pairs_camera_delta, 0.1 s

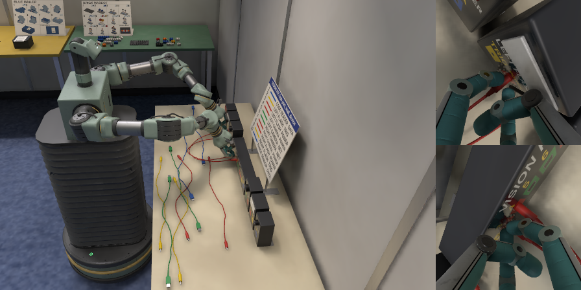R 74 41 1723, 51 65 57, -85 47 22, 11, tips 0 28 101, 5 3 144, -6 1 143. L 46 -93 1898, 51 64 58, 85 -48 -22, 23, tips 0 -28 98, 13 -7 146, -14 -8 147. Base. Camera 1127, 4 -80 -60

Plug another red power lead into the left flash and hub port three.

R: position x=+0 y=+0 z=+0 grip=-10 thumb thumb_x=+0 thumb_y=+0 thumb_z=+0 index index_x=-9 index_y=-2 index_z=-4 middle middle_x=+8 middle_y=+0 middle_z=-4 | L: grip=+1 thumb thumb_x=+0 thumb_y=+1 thumb_z=+8 index index_x=+0 index_y=+0 index_z=+0 middle middle_x=+0 middle_y=+0 middle_z=+0 | base forward=+0 left=+0 turn_left=+0.0
